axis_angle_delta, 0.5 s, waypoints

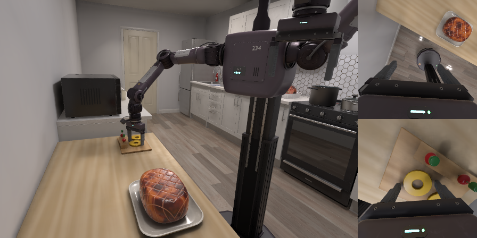R 362 -539 31, -1 0 -100, 23 -97 0, 91. L 427 281 478, 0 0 -100, 0 -100 0, 110. Base. Camera 966 433 490, -68 -69 -27, -72 69 3

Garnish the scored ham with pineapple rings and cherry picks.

right position: 0.0 0.0 -0.5; rotation: -0.32 -0.67 -0.67 0.1; gripper: 7.1
left rotation: -0.86 0.47 -0.18 0.1
base: 0.0 0.0 0.0
